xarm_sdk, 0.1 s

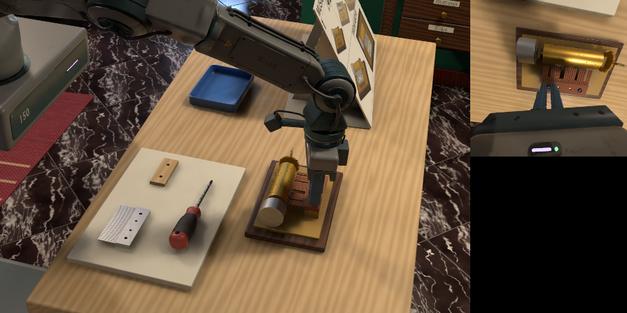R 709 -28 62, -1 -1 -100, -24 97 0, 8. Base. Camera 824 -1094 898, -20 79 -58, 96 27 4
arm.set_servo_cartesian([708.7, -27.6, 61.5, -179.8, -0.6, -166.4])
arm.set_gripper_position(58)
base.move(0.0, 0.0, 0.0)

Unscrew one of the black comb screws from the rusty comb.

arm.set_servo_cartesian([708.5, -27.9, 61.1, -180.3, -0.3, -165.4])
arm.set_gripper_position(38)
